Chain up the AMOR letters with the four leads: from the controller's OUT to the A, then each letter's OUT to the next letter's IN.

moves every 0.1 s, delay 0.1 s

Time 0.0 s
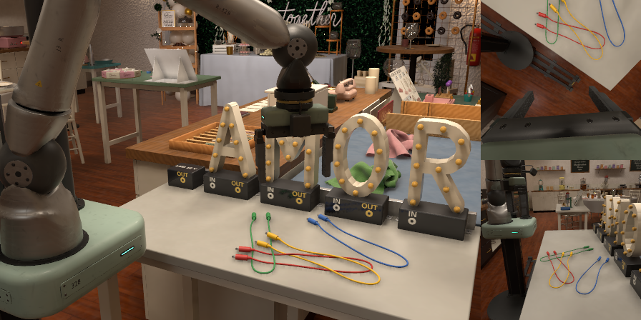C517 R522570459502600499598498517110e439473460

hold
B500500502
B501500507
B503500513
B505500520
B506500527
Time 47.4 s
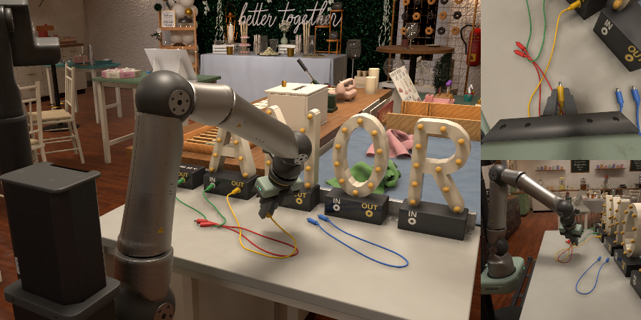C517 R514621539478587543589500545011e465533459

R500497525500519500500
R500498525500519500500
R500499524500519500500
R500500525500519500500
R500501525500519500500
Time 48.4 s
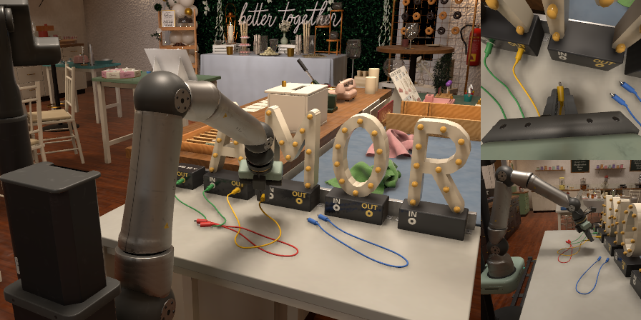C517 R514622566512588547597501474011e463534468

R502511521500518499500
R503513518501516499500
R503511512501511500500
hold
R501500501500501500500
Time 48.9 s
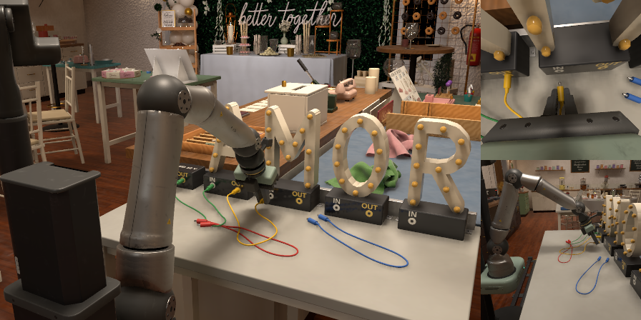C517 R516628574523587543588501452011e462537478

hold
hold
R503501505
R506501510
R506501510
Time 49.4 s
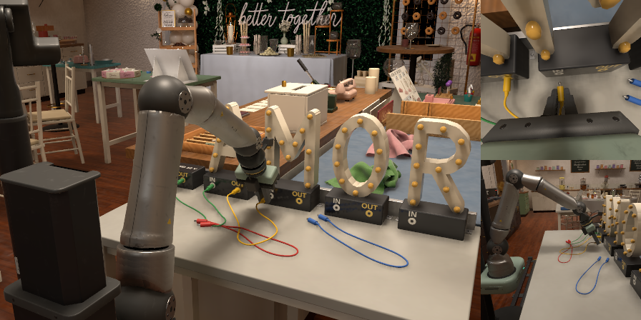C517 R517628576523587543588500452011e463538480

R504500508
R504501508
R504500508
R505498507
R505498507
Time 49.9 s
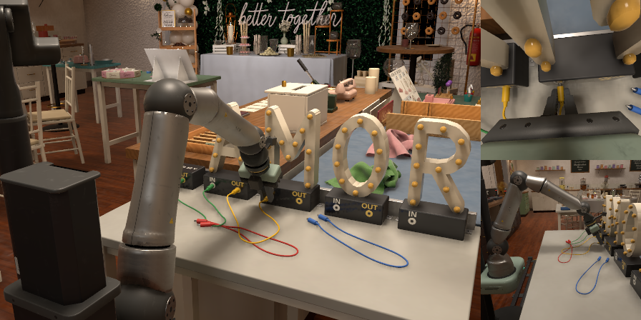C517 R519628580522588542588501452011e465540484

R505499508
R505499508
hold
hold
R502499502
R500500499
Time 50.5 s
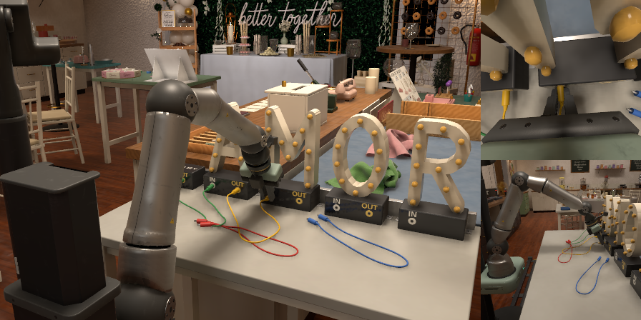C517 R519628581522588542588501452011e465540484

R500500498
hold
hold
R500500498499500500515
hold
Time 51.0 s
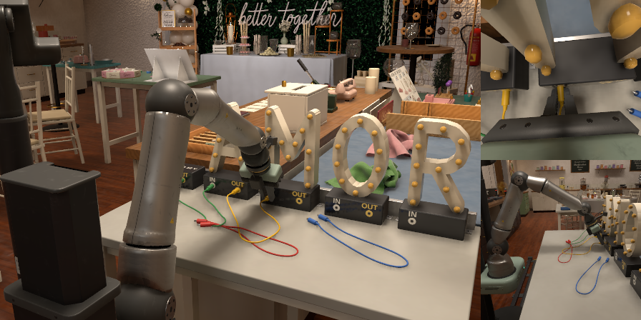C517 R519628581523587543588500452013e465540484

hold
R499500500
R498495498
R495486493
R492481489500496500500
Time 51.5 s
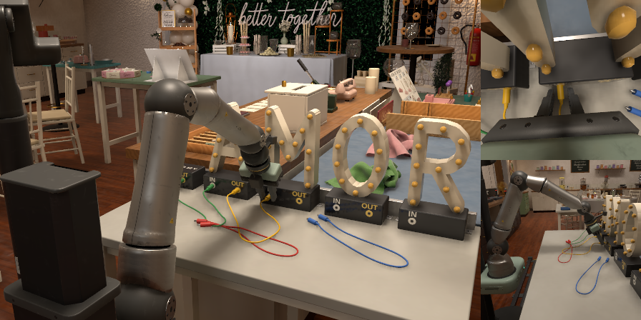C517 R518625579523588543588500452026e464539482

R490481488500488500500
R488486488500483500500
R484492488500482500500
R481496490500482500500
R480499490500482501500
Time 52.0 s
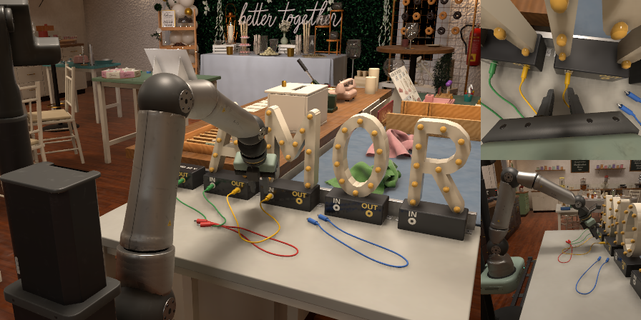C517 R510619573510587548598500479026e464535471

R480502490500481501500
R480502490500481500500
R479501490500482500500
R479501490500482500500
R480500489500482500500
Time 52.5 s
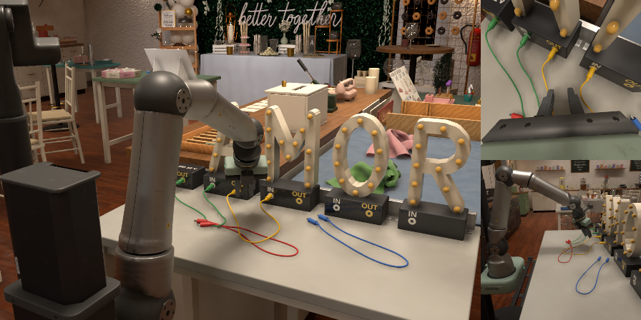C517 R499619567493587548599500515026e463534465

R480501489500482500500
R480500490500482500500
R479501490500482500500
R479502490500482500500
R479503490500482500500
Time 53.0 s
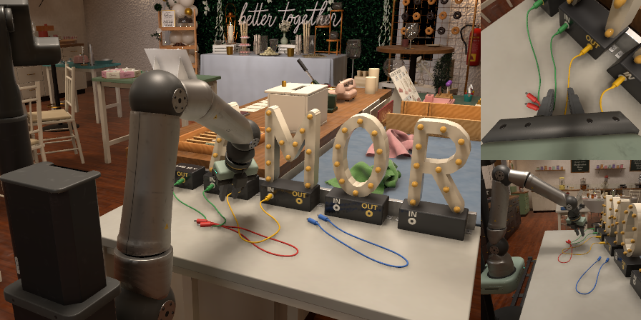C517 R487620561477587543588499548026e462533463

R480504490499482501500
R480504490499482501500
R480506490500482500500
R480507490500481500500
R481507491500482500500
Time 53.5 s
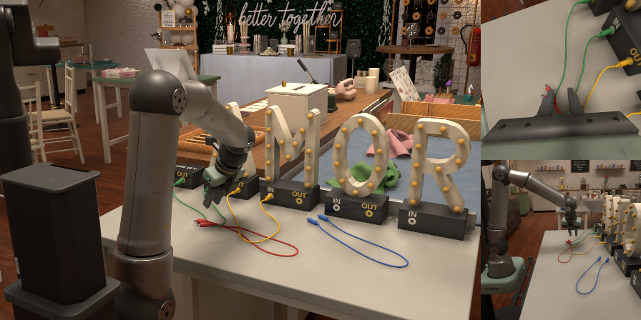C517 R476623556463587532565500576026e462533463

R482508492500483500500
R487506493500487500500
R494503497
hold
hold
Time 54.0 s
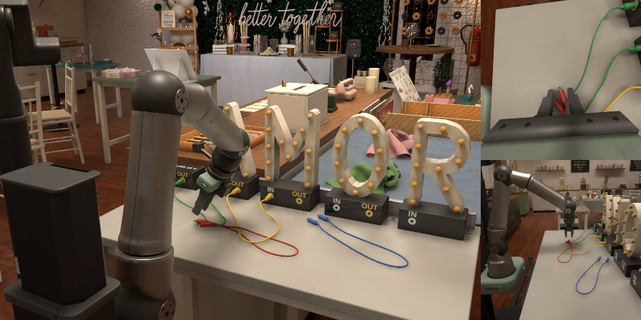C517 R470625553458587525551500586026e462533465

hold
R496509501500492500495
R493518502500486500500
R495519502500491500500
R498513501500497500500
R500507500
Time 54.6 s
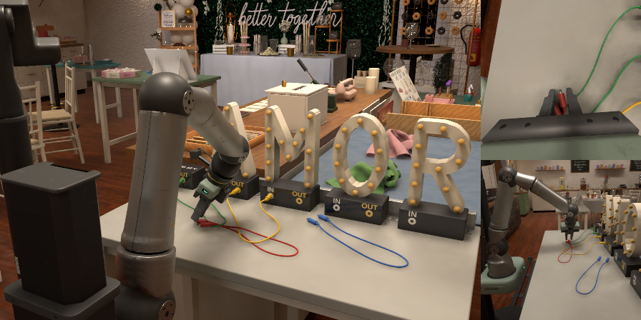C517 R468632554455587519539500592021e465535471

R502503499
R506501498
R508501498
R509500497
R508500497
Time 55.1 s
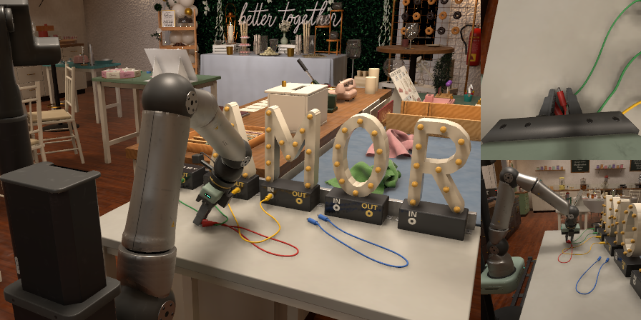C517 R471633553455587519538500592021e466535471

R505500498
hold
hold
hold
hold
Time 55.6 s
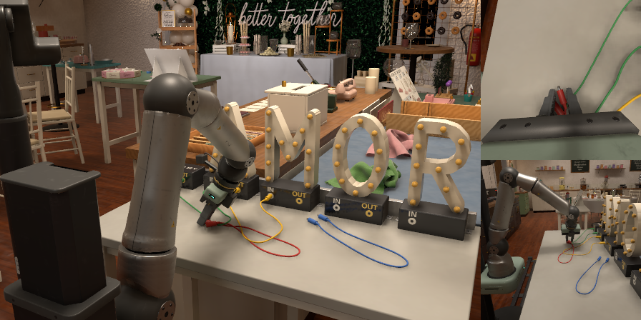C517 R472633552455587519538500592021e467535471

hold
hold
hold
hold
hold
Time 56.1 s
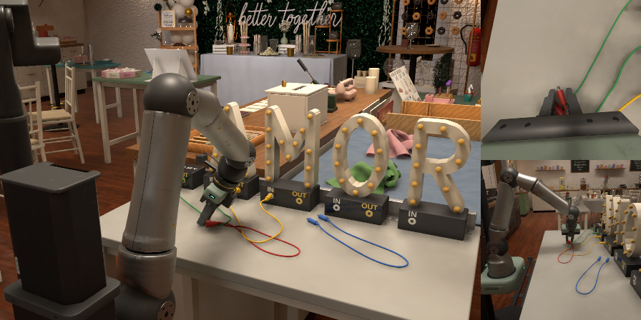C517 R472633552455587519538500592021e467535471

hold
hold
hold
R500501500500500500479
hold
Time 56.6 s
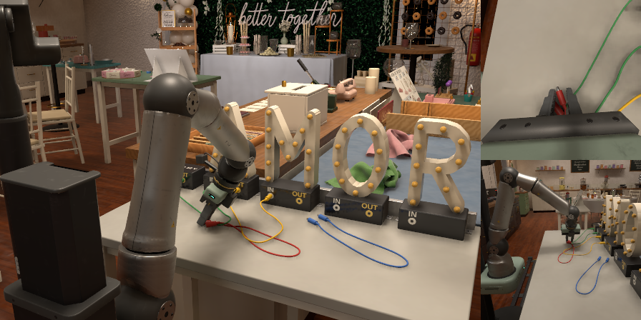C517 R472633552455587519538500592021e467535471

R500500500
hold
R498500501
R493499503
R487499505
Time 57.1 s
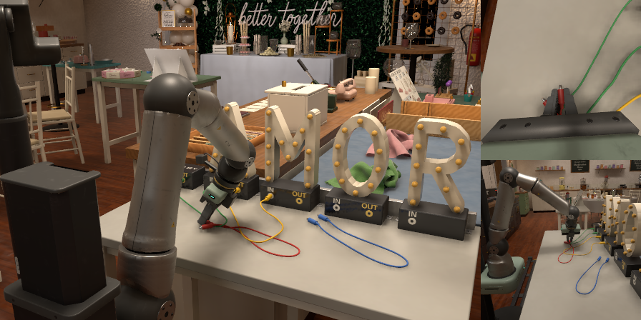C517 R472633553455587519538500592012e466535471

R483500507
R483501506
R491500503
hold
R500500500
